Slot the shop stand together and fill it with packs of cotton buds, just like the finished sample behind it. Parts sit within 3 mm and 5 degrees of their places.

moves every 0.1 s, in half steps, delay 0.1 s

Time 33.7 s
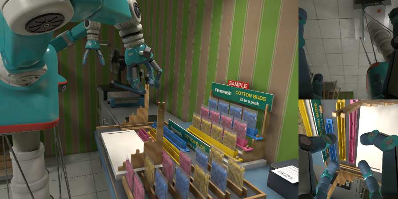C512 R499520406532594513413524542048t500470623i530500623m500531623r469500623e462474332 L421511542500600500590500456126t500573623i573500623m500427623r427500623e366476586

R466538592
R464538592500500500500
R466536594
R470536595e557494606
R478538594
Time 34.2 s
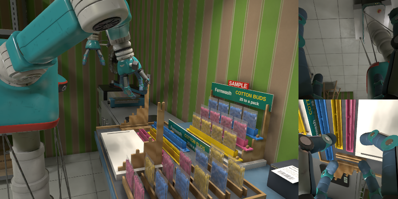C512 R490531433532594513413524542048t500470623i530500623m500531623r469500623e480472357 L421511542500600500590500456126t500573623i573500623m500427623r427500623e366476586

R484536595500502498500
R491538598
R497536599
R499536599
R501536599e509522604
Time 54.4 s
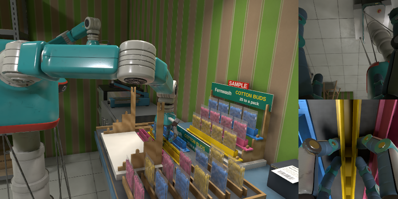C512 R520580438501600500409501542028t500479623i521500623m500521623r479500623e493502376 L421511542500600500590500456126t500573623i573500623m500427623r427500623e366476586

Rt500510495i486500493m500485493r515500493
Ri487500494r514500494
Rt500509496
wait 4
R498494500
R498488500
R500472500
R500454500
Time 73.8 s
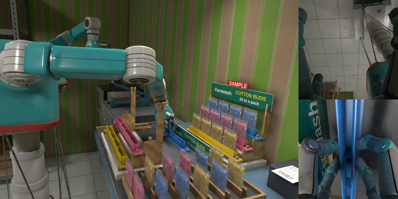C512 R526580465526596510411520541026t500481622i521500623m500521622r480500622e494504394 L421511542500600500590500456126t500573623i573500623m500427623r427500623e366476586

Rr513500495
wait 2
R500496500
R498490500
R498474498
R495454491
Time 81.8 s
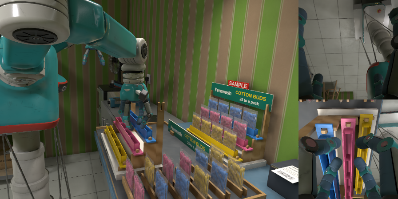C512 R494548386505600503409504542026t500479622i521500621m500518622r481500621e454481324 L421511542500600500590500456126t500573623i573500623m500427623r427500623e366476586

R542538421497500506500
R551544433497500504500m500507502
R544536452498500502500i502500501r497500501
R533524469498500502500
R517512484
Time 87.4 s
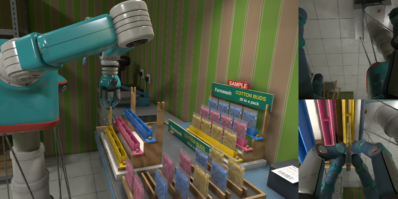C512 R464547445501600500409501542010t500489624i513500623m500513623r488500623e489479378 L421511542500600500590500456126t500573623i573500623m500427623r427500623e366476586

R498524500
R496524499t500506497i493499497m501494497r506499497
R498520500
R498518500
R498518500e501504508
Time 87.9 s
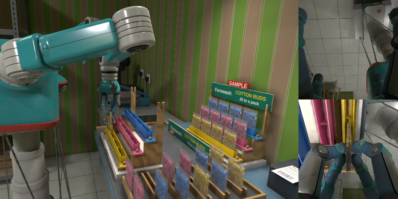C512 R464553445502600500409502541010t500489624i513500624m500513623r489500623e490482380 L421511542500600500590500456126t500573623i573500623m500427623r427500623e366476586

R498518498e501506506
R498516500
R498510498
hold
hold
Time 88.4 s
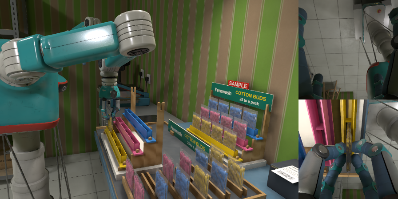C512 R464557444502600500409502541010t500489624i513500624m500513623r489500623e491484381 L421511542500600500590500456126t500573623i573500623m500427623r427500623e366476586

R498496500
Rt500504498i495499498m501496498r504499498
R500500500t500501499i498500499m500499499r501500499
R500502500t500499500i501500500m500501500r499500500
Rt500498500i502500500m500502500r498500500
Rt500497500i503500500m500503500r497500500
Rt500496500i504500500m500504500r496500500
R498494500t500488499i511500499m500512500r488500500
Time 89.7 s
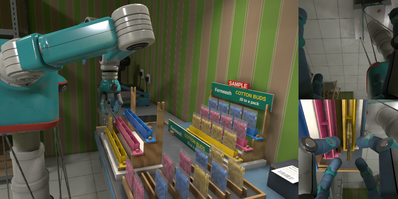C512 R465549444502600500409502541035t500476623i524500623m500524623r477500623e490480378 L421511542500600500590500456126t500573623i573500623m500427623r427500623e366476586

R577446487
R596470480
R603488473
R600502465
R598510456e493512467
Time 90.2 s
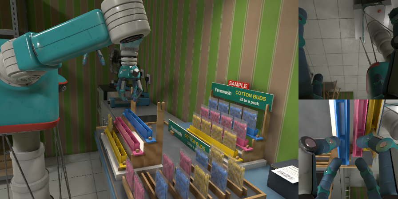C512 R486537440501600500409501541035t500476623i524500623m500524623r476500623e487478368 L421511542500600500590500456126t500573623i573500623m500427623r427500623e366476586

R593518447
R588520442
R584524438
R582526436
R582528438
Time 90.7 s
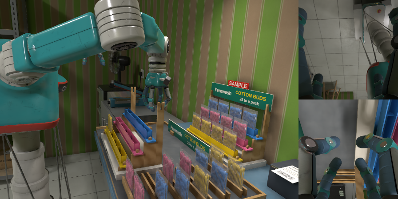C512 R514543424501600500409501541035t500476623i524500623m500524623r476500623e484484356 L421511542500600500590500456126t500573623i573500623m500427623r427500623e366476586

R582526438
R582526436
R584526436
R584528438500500500500
R582526438
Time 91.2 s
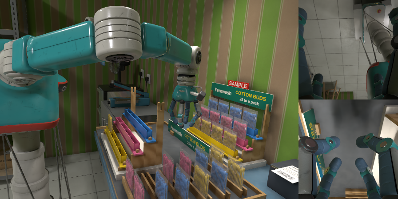C512 R537551406501600500409501541035t500476623i524500623m500524623r476500623e485490356 L421511542500600500590500456126t500573623i573500623m500427623r427500623e366476586

R582526438
R578524441
R562518451
R544510466
R523504481
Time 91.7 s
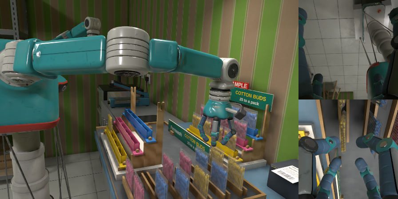C512 R555558392500600501409500541035t500476623i524500623m500524623r476500623e489497362 L421511542500600500590500456126t500573623i573500623m500427623r427500623e366476586

hold
hold
hold
R493504505t500504500i495500500m500496500r504500500
R488514510500502500500t500505500i494500500m500495500r505500500
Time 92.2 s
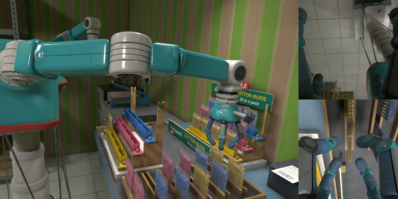C512 R558559390501600500409501541034t500476623i524500623m500524623r476500623e490498364 L421511542500600500590500456126t500573623i573500623m500427623r427500623e366476586

R491522507t500505500i494500500r505500500
R495524503t500505500i494500500m500495500r505500500
R496524501t500505500i494500500m500495500r505500500
R498522500t500505500i494500500m500495500r505500500
R498510500t500505500i494500500m500495500r506500500
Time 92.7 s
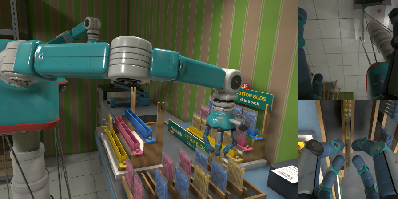C512 R557566391501600500409501542018t500485623i514500624m500516623r484500623e490501364 L421511542500600500590500456126t500573623i573500623m500427623r427500623e366476586

Rt500505500m500495500r506500500
R498498500t500499500i499500499m500495500r504500500
Rt500503499i494500497m500496498r504500498
Rt500506497i490500495m500493496r508500495
Rm500494496
R500494500
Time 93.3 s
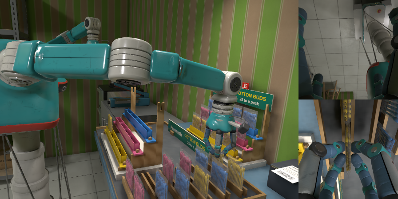C512 R557567391501600500409501542012t500487623i512500624m500513623r488500623e490501364 L421511542500600500590500456126t500573623i573500623m500427623r427500623e366476586

R500488500r506500497
R498474500
R498456500
R498434500e496462499
R496418499e494458497
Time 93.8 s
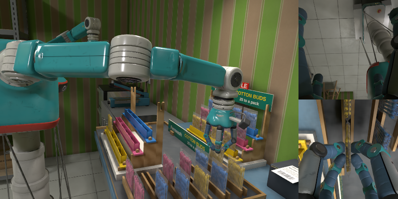C512 R557560391501600500409501542011t500487623i512500624m500513623r488500623e490496364 L421511542500600500590500456126t500573623i573500623m500427623r427500623e366476586

R485412504e490458488
R472416510
R449426519
R429438528
R416454534
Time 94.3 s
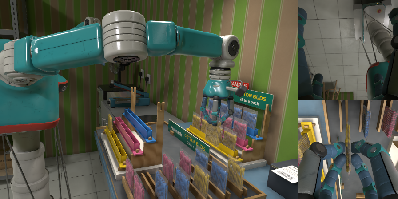C512 R551541394501600500409501542011t500487623i512500624m500513623r488500623e486487359 L421511542500600500590500456126t500573623i573500623m500427623r427500623e366476586

R410468537
R405474538
R403472540
R405472540
R403472540
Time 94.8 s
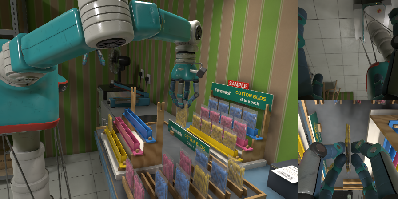C512 R527531404502600500409502542011t500487623i512500624m500512623r488500623e479480349 L421511542500600500590500456126t500573623i573500623m500427623r427500623e366476586

R405472538
R408474537
R405480538e493478505
R405490538
R405504538
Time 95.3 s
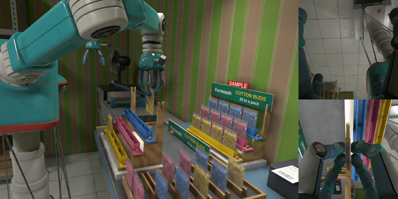C512 R501525415502600500409502542011t500487623i512500624m500512623r488500623e476475347 L421511542500600500590500456126t500573623i573500623m500427623r427500623e366476586

R405520538
R412536535
R420548533
R434560524t500505497i492499496m501496498r506499497
R451564517i492499496m501496498r506499497
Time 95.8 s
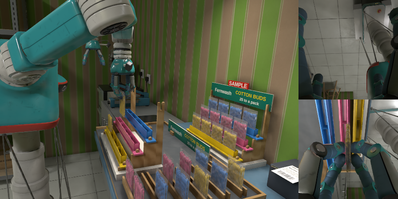C512 R475535426502600500409502542011t500487623i512500624m500513623r488500623e481475355 L421511542500600500590500456126t500573623i573500623m500427623r427500623e366476586

R474556510i492499496m501495498r506499497
R489544504i492499497m501495498r505499498e512514514
R496524499
R498506498500498500500i492499497m501495498r505499498
Ri492499496m501495498r506499497
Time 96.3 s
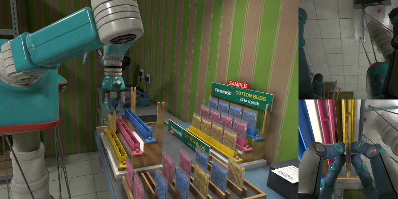C512 R470547428501600500409501542012t500488623i511500624m500513623r488500623e484479358 L421511542500600500590500456126t500573623i573500623m500427623r427500623e366476586

R500496500
hold
R500504500500500502500i492499496m501495498r505499498
R500512500497500504500i492499496m501495498r505499498
R500514500495500503500i492499496m501495498r505499498
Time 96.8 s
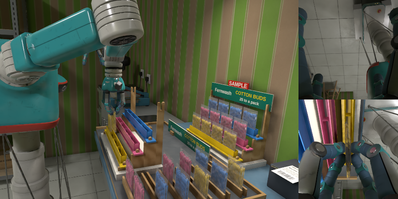C512 R470548428500600500409500541012t500488623i511500624m500513623r488500623e484479359 L421511542500600500590500456126t500573623i573500623m500427623r427500623e366476586

R500514500497500504500i492499496m501495497r506499497
R498516500i492499496m501495497r506499497
R498516498i492499496m501495498r506499497
R498516500i492499496m501495498r506499498
R498518500i492499496m501495498r505499498
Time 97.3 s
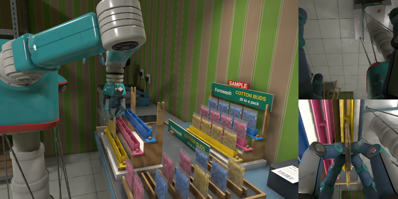C512 R471553428498600498409499541011t500488623i511500624m500513623r488500623e486482360 L421511542500600500590500456126t500573623i573500623m500427623r427500623e366476586

R498518500i492499496m501495498r506499498
R498516498i492499496m501495498r506499497
R498510498i492499496m501495498r506499497
R498502500i492499496m501495498r506499497
Ri492499496m501495497r505499497
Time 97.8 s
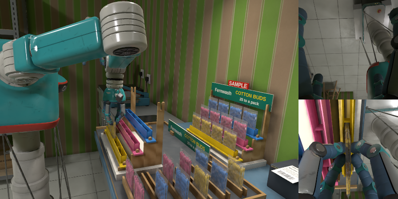C512 R470557428498600498409499541011t500488623i511500624m500513623r488500623e486484361 L421511542500600500590500456126t500573623i573500623m500427623r427500623e366476586

Ri492499496m501495497r505499497
Rt500503498i494499497m501496498r504499498
R500500500t500501500i498500499m500499500r502500500
R500502500t500499500i501500500m500501500r499500500
Rt500498500i502500500m500502500r498500500
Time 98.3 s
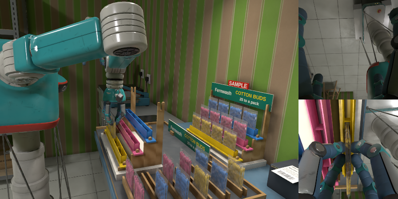C512 R471558428498600498409499541013t500487623i512500624m500513623r487500623e487485361 L421511542500600500590500456126t500573623i573500623m500427623r427500623e366476586

Rt500497500i503500500m500503500r497500500
Rt500496500i504500500m500505500r496500500
R498494500t500490500i512500499m500510500r490500500
R498478500t500492500i510500499m500508500
R500458498t500495500i507500499r494500500
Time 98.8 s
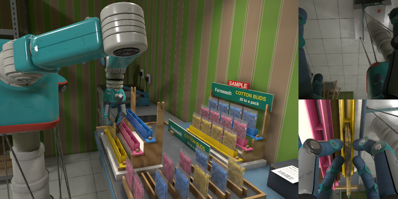C512 R471556428498600498409499541031t500477623i521500623m500522623r479500623e486484361 L421511542500600500590500456126t500573623i573500623m500427623r427500623e366476586

R501438492
R507426483
R516434458
R526450433
R535474414
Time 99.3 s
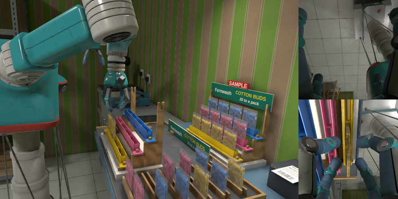C512 R474540419498600498409499541034t500476623i524500623m500524623r476500623e478477349 L421511542500600500590500456126t500573623i573500623m500427623r427500623e366476586

R538494409500500498500
R538502407
R539504405
R540504407
R544506410500500498500
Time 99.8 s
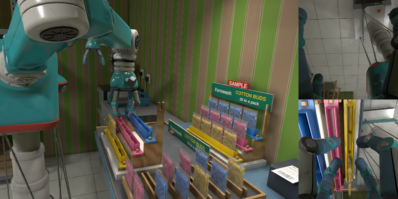C512 R484540396499600498409500541034t500476623i524500623m500524623r476500623e463479331 L421511542500600500590500456126t500573623i573500623m500427623r427500623e366476586

R553510417
R564516425
R576522439500500500500
R584526450502500498500
R589530459
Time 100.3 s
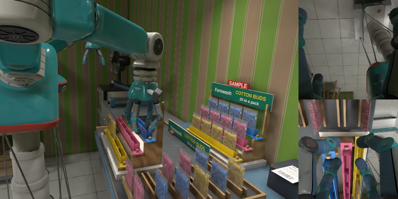C512 R501545376499600499409500541034t500476623i524500623m500524623r476500623e453481323 L421511542500600500590500456126t500573623i573500623m500427623r427500623e366476586

R589530463
R588530465e543508527
R590532465
R590528465501500496500
R582530466
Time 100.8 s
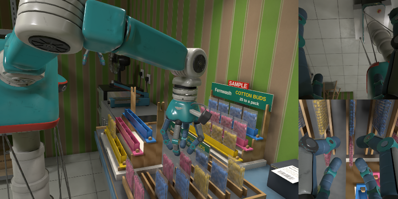C512 R526554366500600500409499541034t500476623i524500623m500524623r476500623e463484330 L421511542500600500590500456126t500573623i573500623m500427623r427500623e366476586

R565522471
R545514482
R522504491
hold
hold
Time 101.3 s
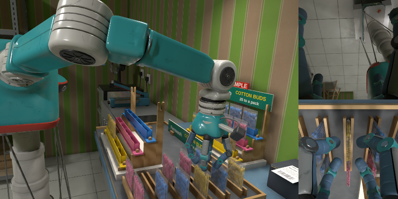C512 R539559361500600501409500541034t500476623i524500623m500524623r476500623e472488336 L421511542500600500590500456126t500573623i573500623m500427623r427500623e366476586

hold
R497506506t500504500i497500500m500496500r504500500
R495516509t500505500i496500500r505500500
R493524507498500500500t500505500m500495500r505500500
R495526503t500505500i496500500m500495500r505500500
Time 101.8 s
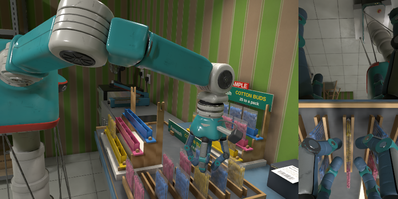C512 R538562362501600500409501541026t500481623i521500623m500520623r480500623e473489336 L421511542500600500590500456126t500573623i573500623m500427623r427500623e366476586

R498524502t500505500i496500500m500495500r505500500
R500520500t500505500i496500500m500495500r506500500
R500510500t500505500i496500500m500495500r506500500
Rt500505500i496500500m500495500r506500500
Rt500505500i496500500m500499500
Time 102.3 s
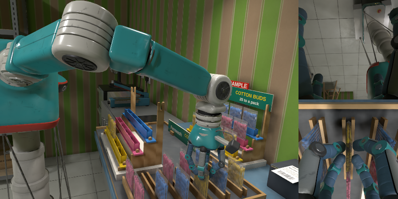C512 R538567362501600500409501541014t500487623i516500623m500515624r487500624e473491337 L421511542500600500590500456126t500573623i573500623m500427623r427500623e366476586

Rt500500499i497500500r501500499
R498498500t500503498i495500498m500493497r507500497
Rt500505497i493500496m500490495r509500495
R498494500i494500497m500491496r508500496
R498488498m500493497
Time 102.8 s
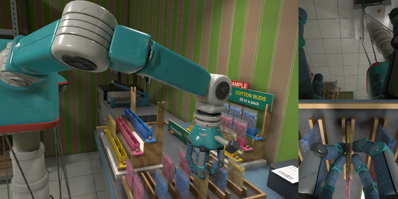C512 R538567363501600500409501541011t500489623i514500623m500513623r489500623e473491337 L421511542500600500590500456126t500573623i573500623m500427623r427500623e366476586

R500474500t500504498
R500458500
R500438500
R498422500
R496414501
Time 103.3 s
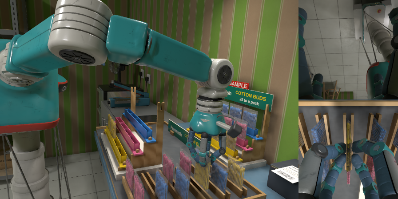C512 R538554362501600500409501541011t500489623i514500623m500513623r489500623e471487336 L421511542500600500590500456126t500573623i573500623m500427623r427500623e366476586

R491414505
R476416511
R457422518
R435436527
R420452533
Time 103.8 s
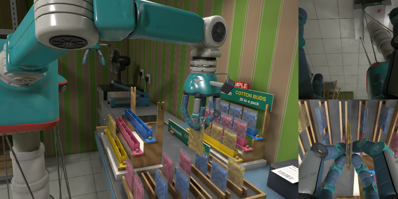C512 R531534366501600500409501541011t500489623i514500623m500513623r489500623e467482333 L421511542500600500590500456126t500573623i573500623m500427623r427500623e366476586

R413464538
R411472541
R410480545
R412486549
R417500556
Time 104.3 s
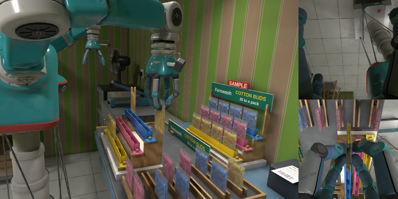C512 R505527378502600499409502541011t500489623i514500623m500513623r489500623e456479326 L421511542500600500590500456126t500573623i573500623m500427623r427500623e366476586

R424514563
R431526569
R439536572e527494520
R443540570
R443538572
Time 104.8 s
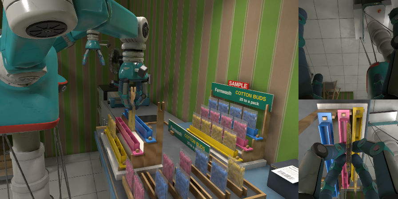C512 R487535397502600499409502541010t500489623i514500623m500513623r489500623e461478330 L421511542500600500590500456126t500573623i573500623m500427623r427500623e366476586

R443540570
R448540565
R465536543
R481532519
R493520505
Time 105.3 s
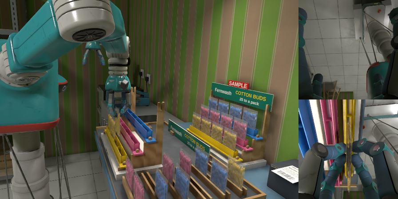C512 R477545411501600499409502541011t500489623i514500623m500513623r489500623e472479340 L421511542500600500590500456126t500573623i573500623m500427623r427500623e366476586

R498506502502500500500
hold
hold
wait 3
R498498498
hold
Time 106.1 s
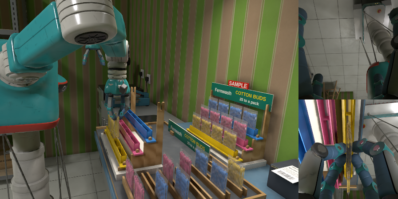C512 R476547412501600500409501541010t500489623i514500623m500513623r489500623e473480340 L421511542500600500590500456126t500573623i573500623m500427623r427500623e366476586

hold
hold
R500510498
R500524498
R498526500
